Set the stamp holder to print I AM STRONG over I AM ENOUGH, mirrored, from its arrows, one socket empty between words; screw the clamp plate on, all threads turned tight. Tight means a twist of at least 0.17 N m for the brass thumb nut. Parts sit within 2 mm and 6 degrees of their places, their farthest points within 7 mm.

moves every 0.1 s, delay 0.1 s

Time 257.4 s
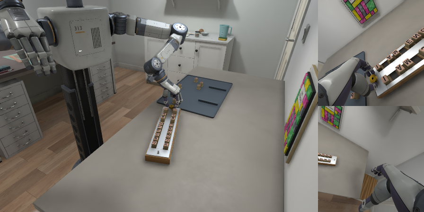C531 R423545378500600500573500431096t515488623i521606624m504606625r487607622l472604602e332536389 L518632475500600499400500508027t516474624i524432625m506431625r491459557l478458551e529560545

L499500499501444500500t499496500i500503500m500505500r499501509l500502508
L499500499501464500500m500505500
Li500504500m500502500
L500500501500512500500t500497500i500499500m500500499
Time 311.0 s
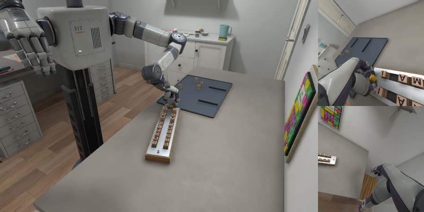C531 R423545378500600500573500431096t515488623i521606624m504606625r487607622l472604602e332536389 L517632476500600500416500446022t515472624i524434626m506435625r490460566l479461559e526567536

L500500500t500497500i500501500
Lt501496499i499503499m500503499
Lt502485496i498509497m499509497r500500498l500500498
Lt503475491i498515495m499514495r500500497
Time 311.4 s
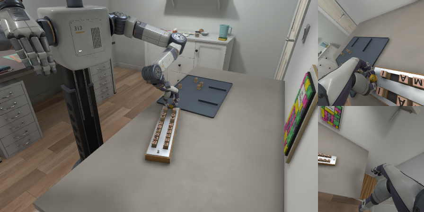C531 R423545378500600500573500431096t515488623i521606624m504606625r487607622l472604602e332536389 L517632476500600500416500446019t515470624i524435626m506436625r490459566l479461559e526567536

Lt503476491r500500497l501500497
Lt502482494i499511497m500508497r500500497
Lr500500497l501499498
Lr500500497l500500498
Lr500500497l500500498
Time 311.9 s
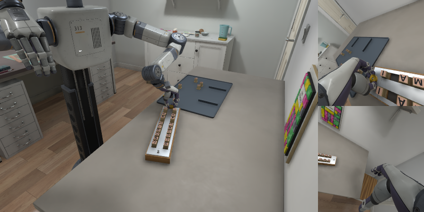C531 R423545378500600500573500431096t515488623i521606624m504606625r487607622l472604602e332536389 L517632476500600500415500447018t515469624i525436625m506437625r490460561l479460555e526567536

L500500500500501500500
L500500500500508500500r500499497l500499498
L500500500500516500500
L500500500500519500500
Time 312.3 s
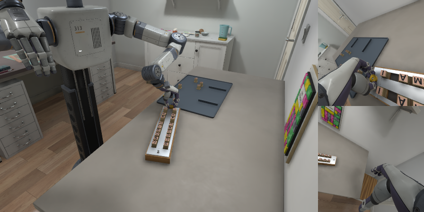C531 R423545378500600500573500431096t515488623i521606624m504606625r487607622l472604602e332536389 L517632476500600500411500453018t515469624i525436625m506437625r490459558l479460553e527566538

L500500500500520500500r499499499l500499499
L500500500500520500500e504490513
L500500500500520500500
L500500500500520500500r500499499l500499499
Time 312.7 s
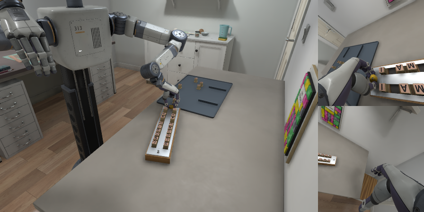C531 R423545378500600500573500431096t515488623i521606624m504606625r487607622l472604602e332536389 L517632476500600500402500481018t515469624i525436626m506437625r490458557l478459552e528562543

L500500500499520501500
L500500500499520501500
L500500500500519500500e502490515
L500500500500519500500
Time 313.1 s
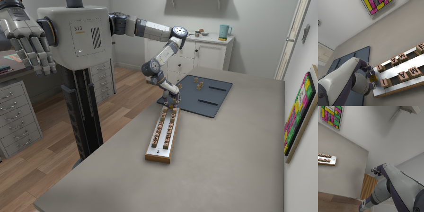C531 R423545378500600500573500431096t515488623i521606624m504606625r487607622l472604602e332536389 L517632476500600500401500511018t515469624i525436626m506437625r490457556l478458551e529559550

L500500500500520500500
L500500500500520500500
L500500500500518500500
L500500500500512500500
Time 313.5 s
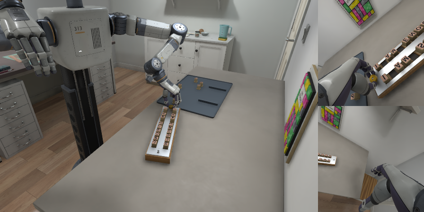C531 R423545378500600500573500431096t515488623i521606624m504606625r487607622l472604602e332536389 L517632476500600500408500539018t515469624i525436626m506437625r490457556l478458551e529556558

hold
Li497512496
hold
hold
hold
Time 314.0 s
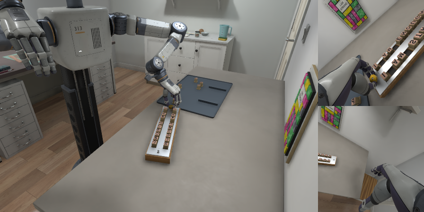C531 R423545378500600500573500431096t515488623i521606624m504606625r487607622l472604602e332536389 L517632476500600500411500545018t515469624i523436625m506437625r490457556l478458551e529556559

L499500500
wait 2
L499500500500499500500t501491497i499506498m500504498
L499500500500497500500t501500500i500501500m500501500
L499500500500490500500t500502500i500498500m500498500e501501489
L499500500500480500500t500504500i500496500m500496500
L499501499500464501500t500505500i500495500m500494500r500501502l500501501
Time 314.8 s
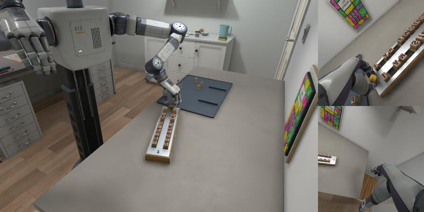C531 R423545378500600500573500431096t515488623i521606624m504606625r487607622l472604602e332536389 L517632476500600500407500536022t515471624i524433626m506435625r490457556l478458551e529557554

L500501499500449500500m500495500r500503503l501503503e497521458
L500500499500443500500i500499500m500497500r500502506l500501504
L500500499501446500500t501495501i500506500m500505500r500501508l501502508e492520462
L500500500501465500500t501495501m500505500
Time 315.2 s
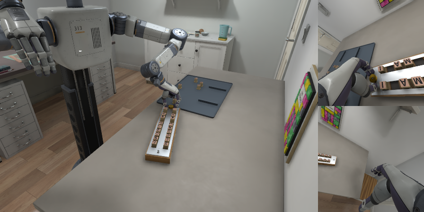C531 R423545378500600500573500431096t515488623i521606624m504606625r487607622l472604602e332536389 L517632476499600499406499465031t514475624i524430626m506430625r490460561l478460554e527566538

Lt500495500i500506500m500505500
Lt500495500i500501500m500505500l500500501
L500500500500500500500t500499500m500505500
Lt500494499i499505499m500502499
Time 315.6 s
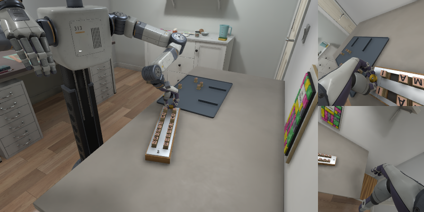C531 R423545378500600500573500431096t515488623i521606624m504606625r487607622l472604602e332536389 L517632476500600500416500447021t515471625i524434626m506436626r490460566l479461560e526567536

Lt501483495i499511497m500506497r500499498l500499498
Lt502477492i498514496m500510495r500500497l501500497
Lr500500497l501499497
Lt503478492i498514496m499511496r500500497l501499497
Lr500500497
